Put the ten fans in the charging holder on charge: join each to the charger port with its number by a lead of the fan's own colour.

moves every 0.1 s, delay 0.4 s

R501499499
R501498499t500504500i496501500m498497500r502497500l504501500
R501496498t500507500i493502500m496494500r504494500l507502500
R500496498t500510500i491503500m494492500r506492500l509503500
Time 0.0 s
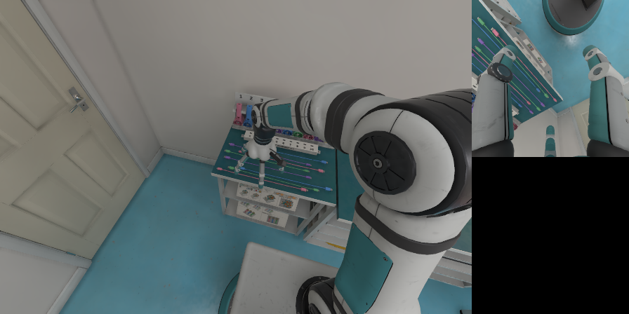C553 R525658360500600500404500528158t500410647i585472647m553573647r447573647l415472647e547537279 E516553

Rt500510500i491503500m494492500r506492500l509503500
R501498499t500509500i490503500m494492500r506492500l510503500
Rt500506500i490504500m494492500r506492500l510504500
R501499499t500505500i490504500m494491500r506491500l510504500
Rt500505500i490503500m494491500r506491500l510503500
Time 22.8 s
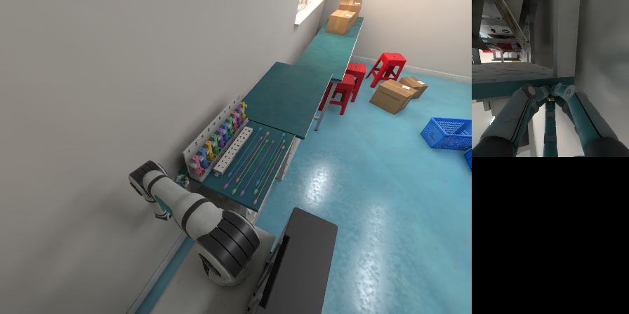C550 R423749418517521596445421527009t500488647i512496648m508512647r493509647l487495648e431637342 E438550

R501498499
hold
hold
hold
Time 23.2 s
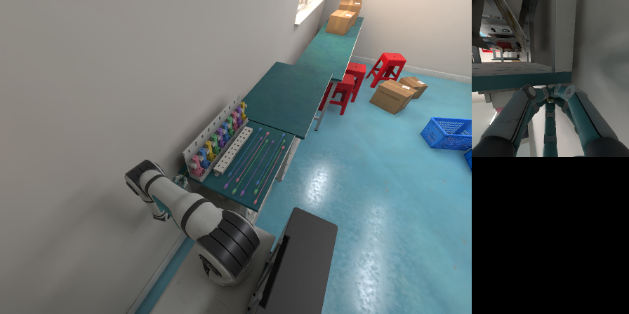C550 R422746416517521596445421527006t500490646i510497646m507510646r493509646l488496647e430634340 E438550

hold
hold
R501500501
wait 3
R498491494498503500500
R493481486495507499500i486504491m490486490r510488490l516507489
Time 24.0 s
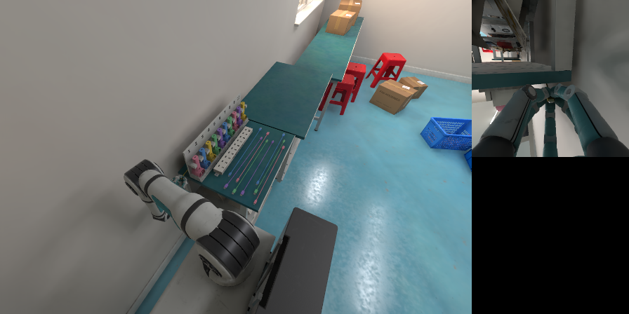C550 R422746416517521596445421527006t500490646i510497646m507510646r493509646l488496647e430634340 E438550

R486467476492513500500t500511493i485504490m489486489r510487489l517507488
R483456468488519502500t500513492i483505489m488484488r511485488l519508487
R481450465485520506500t500514491i481506487m486482486r512483486l521508485
R482449466484519509500t500515491i480506487m486481485r513482486l522508485
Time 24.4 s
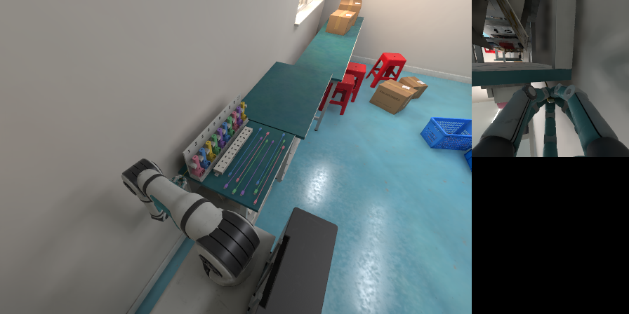C550 R421744414521523595446422530006t500490646i510497646m507510646r493509646l488496647e429632339 E438550

R486449470483515510500
R489450475482510512500
R493450481484504513500
R496450485487499513500
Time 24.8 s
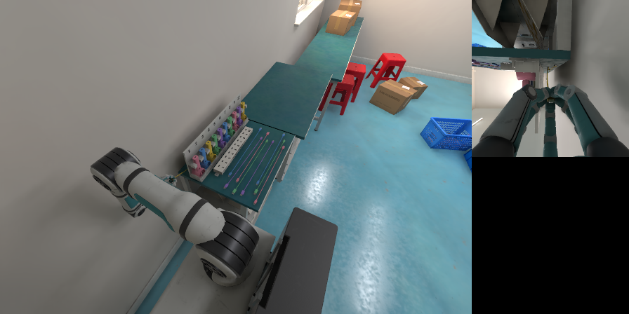C550 R414726400541541581461427556006t500490646i510497646m507510646r494508646l488497646e423609331 E438550

R497450487488495513500
R498449488490492514500
R500448489491491515500
R501446489493490516500
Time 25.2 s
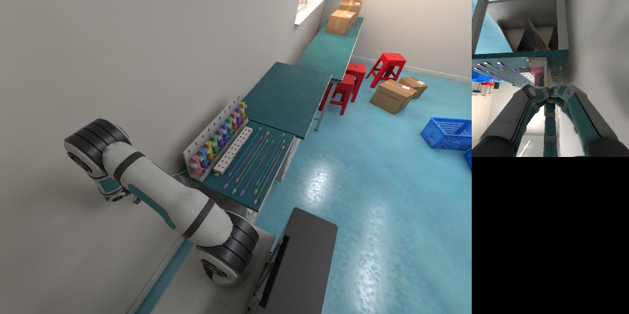C550 R409705389539566564479438576005t500490646i510497646m507510646r494508646l488496646e430580324 E438550

R503444490495489516500
R508443493496491513500
R515442496498493509500
R524444500498496503500m485482485r514482485l522509485
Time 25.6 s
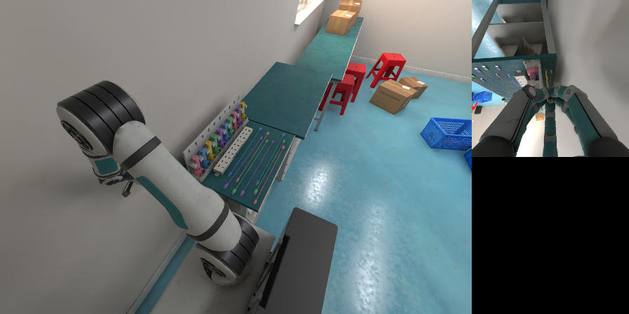C550 R407683384515581557482445582005t500490646i510497646m507510646r494508646l488496646e448554317 E438550

R532448505497500497500
R537452509495503494500
R540454511491505493500
R543455513488505494500
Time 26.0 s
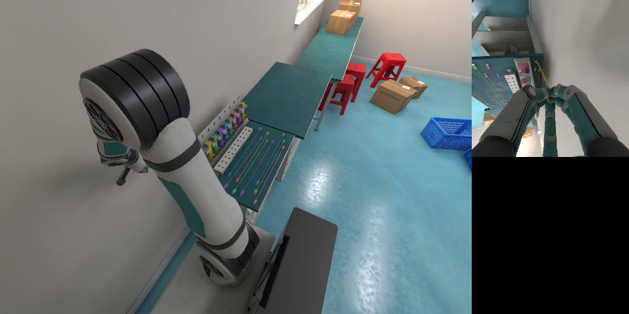C550 R411658381493584554481446582005t500490646i510497646m507510646r494508646l488496646e472537305 E438550

R545457514485505497500
R548461516485503501500
R551467518487501506500
R554476521492500508500
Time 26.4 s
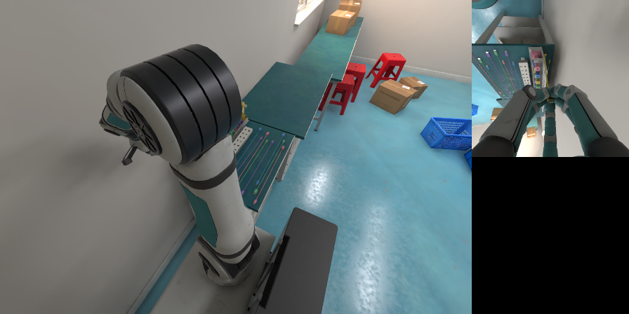C550 R427637385502589546480455587005t500490646i510497646m507510646r494509646l488497647e489532295 E438550

R556485524497498509500
R557492525502498508500t500513492i483505489m486484487r513484486l520509486
R557496525506498507500t500510494i487504492m489487490r510487489l516507489
R556498525509498506500t499511493i485504490m487485488r511485487l518508487
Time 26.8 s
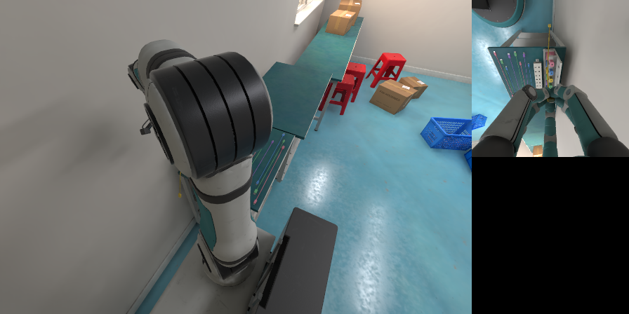C550 R448622391498596528485472595006t500490646i510497646m507510646r494509646l488497647e496532289 E438550

R556499526511499504500t499513492i483505489m486483487r513483486l520509486
R556499526512499501500t499515491i481506487m485482485r514482484l522509484
R555500526512499499500m485482484
R554500528511499497500
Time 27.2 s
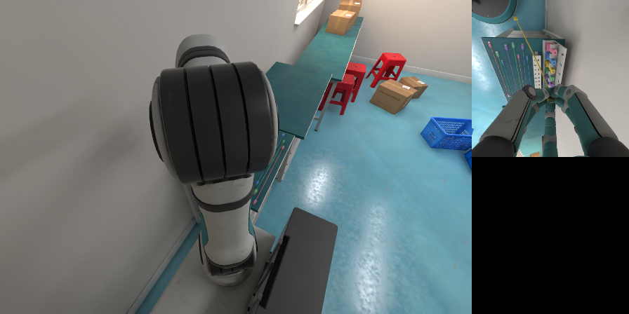C550 R472619402484594531485466593006t500490646i510497646m507511647r494509646l488497647e498532286 E438550

R553500530510500495500m485482485
R550501534508501494500
R547502538505501493500
R544502541502502492500
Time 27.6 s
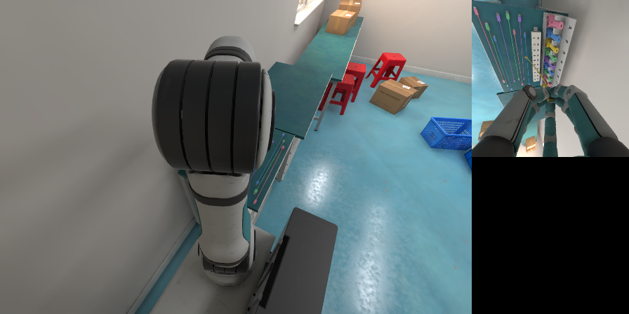C550 R497618414481587547485451586005t500491646i510497646m507510647r494509646l488497647e498532288 E438550

R541502544501504491500
R539502546501505491500
R538502546500504491500
R538503546500504491500
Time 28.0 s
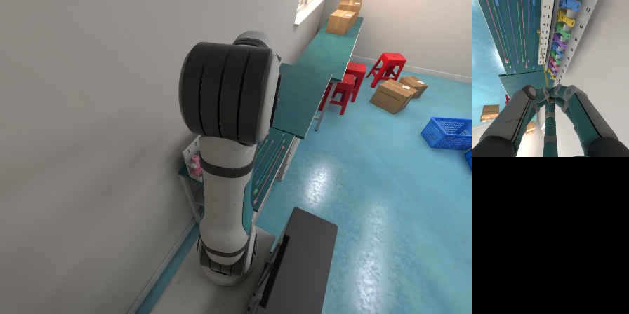C550 R519618430489583555481444581005t500491646i510497646m507510647r494509646l488497647e501533300 E438550

R538503547501505491500
R537504547502505491500
R536505548503504491500
R533507549503503493500
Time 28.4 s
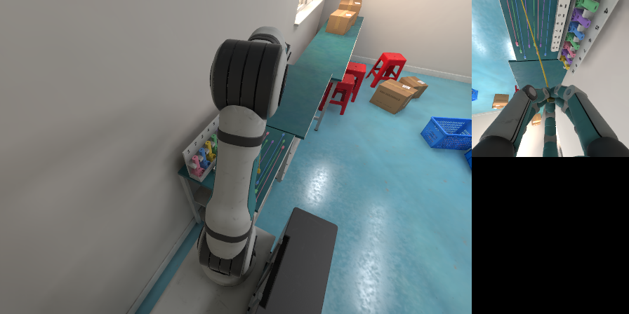C550 R538619450503584555479447582005t500491646i510497646m507510647r494509646l488497647e507539319 E438550

R529511551503503494500
R520511542503502496500
R510507526503501498500
R503501511
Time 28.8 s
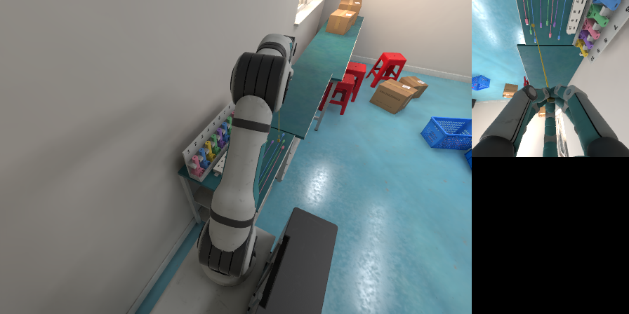C550 R556621471516581556478448582005t500491646i510497646m507510647r494509646l488497647e514550337 E438550

Rt499512492i485504490m486485487r512484486l519509486
Rt499509494i488503493m488487490r511486489l516508489
Rt499509494
R499500500t499510494
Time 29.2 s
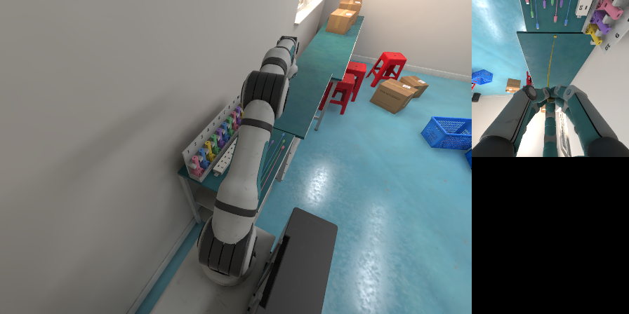C550 R564626485521579558477447581005t500491646i510497646m507510647r494509646l488497647e519566352 E438550

Rt499510495m488487489
hold
R498498498
hold
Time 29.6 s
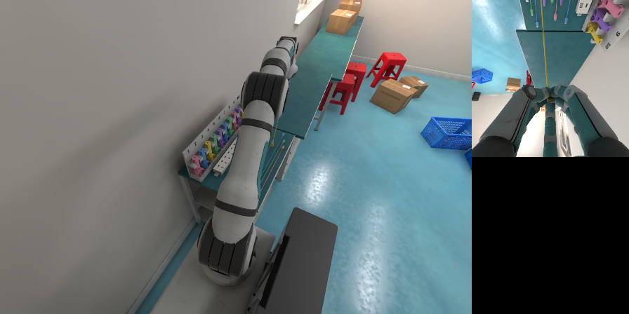C550 R564625486521579558477446581006t500490646i510497646m507511647r494509646l488497647e519567353 E438550

hold
hold
hold
R499499499
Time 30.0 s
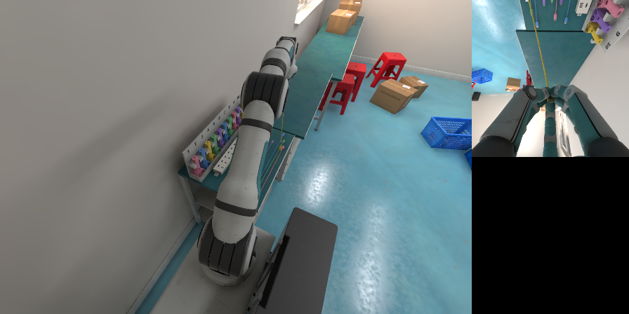C550 R564625486521579558477446581006t500490646i510497646m507511647r494509646l488497647e519567353 E438550

hold
hold
R499506496
R499514493500499500500
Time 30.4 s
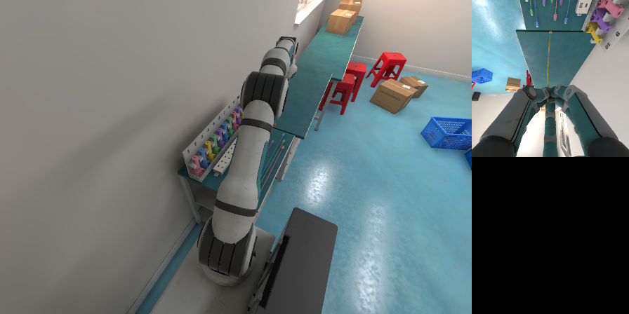C550 R564626486521579558477446581006t500490646i510497646m507511647r494509646l488497647e519567353 E438550

R497527487502496504500
R495536481504492508500
R495533480506492509500t499511493i487504492m487486488r511485487l518508488
R495525482507493509500t499512492i485505490m485484486r512483486l520508486
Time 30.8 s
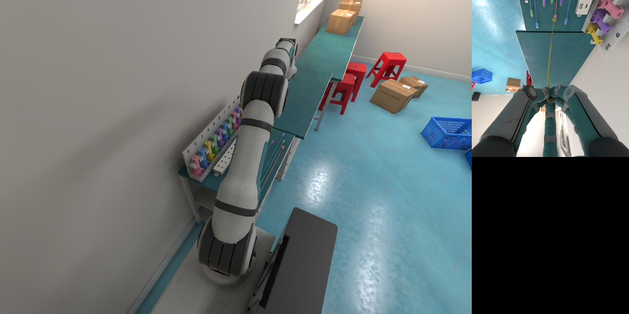C550 R563628485521579558477446581006t500490646i510497646m507511647r494509646l488497647e519567353 E438550

R494522483508494507500t499511493i487504492m487486488r511485487l518508488
R493522483508497504500t499510494i489504493m487487489r511486489l517507489
R493522483507500503500t499510494
R491525482504502500500t499510494
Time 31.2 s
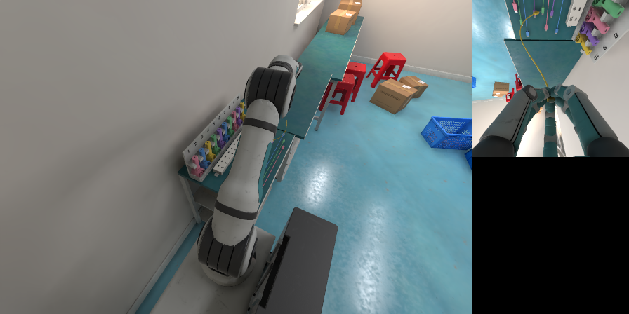C550 R561642479506576565476438575006t500490646i510497646m507511647r494509646l488497647e521562348 E438550

R490528480501503497500
R489529478499505496500
R488534474496506494500
R486538472493507493500
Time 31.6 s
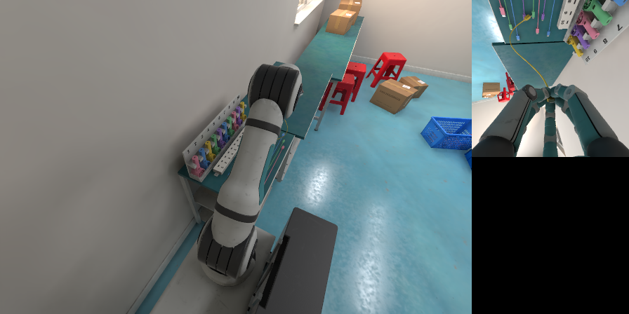C550 R558652472500569573478429567006t500490646i510497646m507511647r493509646l488497647e523559345 E438550

R489528479493505494500
R493516487495503497500t499511494i486504492m486485488r512484487l519509487
R496510491497502498500t499513492i484505490m485483485r513482485l521509485
R496509492498501498500t499509494i489503493m488486489r511486488l517508488
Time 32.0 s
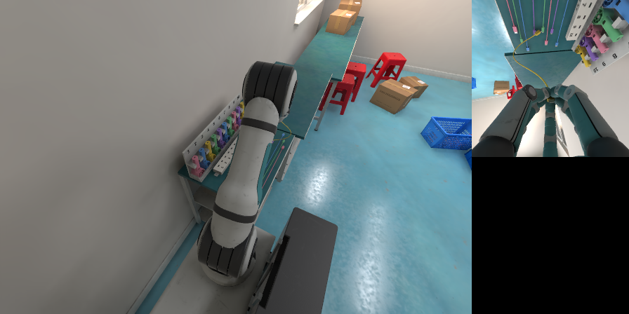C550 R554666462511571569478434571006t500490646i510497646m507511647r493509646l488497647e520557344 E438550

R496509492497501499500t499509494
R495510491497502499500t499509495i489503494
R496509492498502498500t499510495i489504494m487487489l517508489
R496508492498502498500
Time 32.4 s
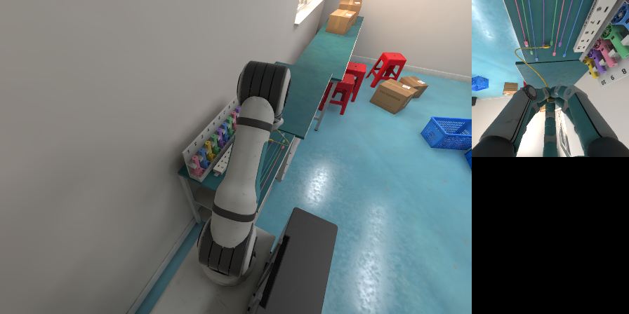C550 R552674456518575564478440577006t500490646i510497646m507511647r493509646l488497647e517558345 E438550

R495510490498502498500
R491521482496504497500
R486534473494506496500
R482540469494506496500
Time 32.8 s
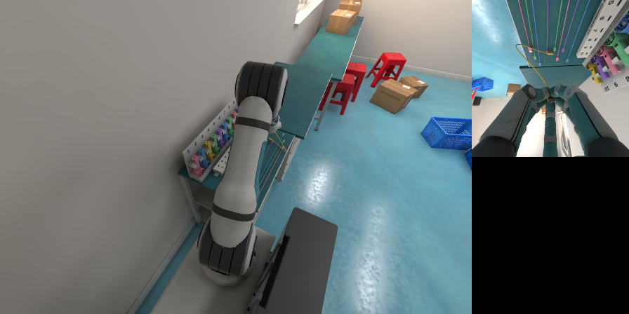C550 R550678453521577560478443580006t500490646i510497646m507510647r494509646l488497647e516558346 E438550

R482541468496506496500
R482541467497506496500
R482541467498505497500
R482541467500504498500
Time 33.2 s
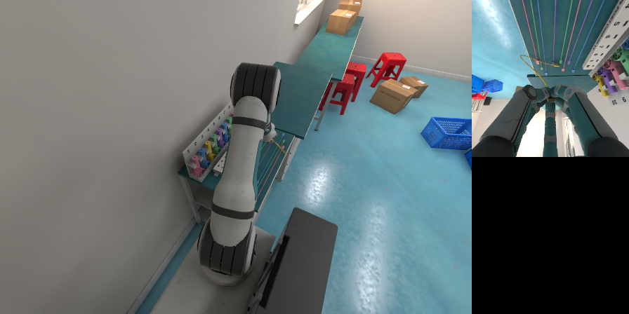C550 R546690444529580553481450585006t500490646i510497646m507510647r494509646l488497647e513560348 E438550

R483540467501503499500
R482539466501502501500
R482539465502502502500
R482538465501502503500
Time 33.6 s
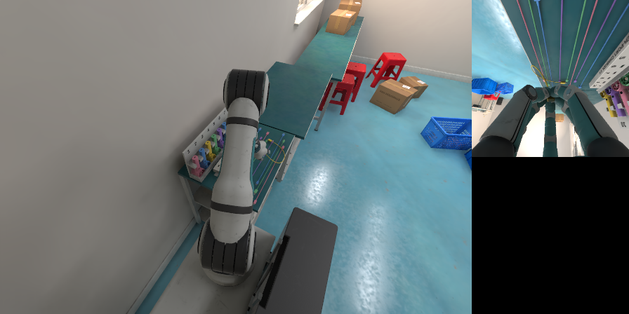C550 R538708430537580547486454588006t500490646i510497646m507510647r494509646l488497647e509566355 E438550

R482537464500502504500
R481536463499502503500
R481534464498502502500
R487525474
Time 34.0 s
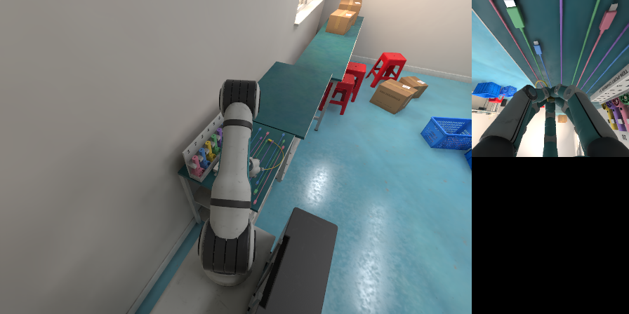C550 R530726416537580548489452587006t500490646i510497646m507510647r494509646l488497647e505576362 E438550

R494515486500501501500
R497506494
R499502497
Rt499511493i488505492m486486488r511485488l518508487
